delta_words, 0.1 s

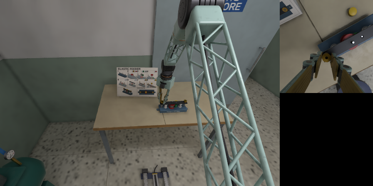R 199 751 822, 0 100 0, 83 0 -56, 28. Camera 1670, 0 63 78, 100 0 0

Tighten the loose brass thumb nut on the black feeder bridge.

R right 0 tipaway 0 close 28
